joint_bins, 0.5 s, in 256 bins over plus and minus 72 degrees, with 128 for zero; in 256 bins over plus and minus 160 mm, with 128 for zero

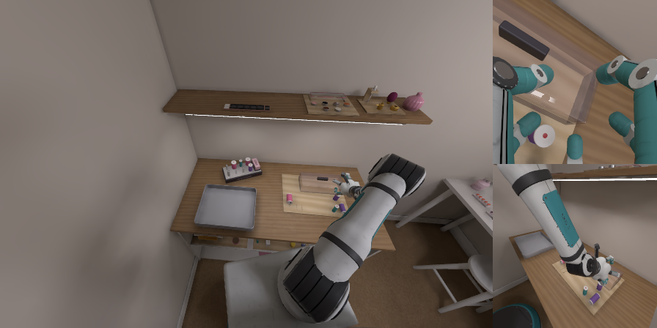R joints 59 65 88 -63 -34 139, 533 -541 955, 74 -26 -62, -50 -83 -25, 75, tips 0 -46 146, 44 -14 147, 27 37 147, -26 36 146, -43 -14 146. Torso joints 876. Base. Camera 20 168 1823, 67 -13 -73, -19 -98 0

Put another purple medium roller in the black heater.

129 132 125 128 128 128 122 128 128 128 128 128 128 128 128 128 128 128 128 128 128 128 128 128 128 128
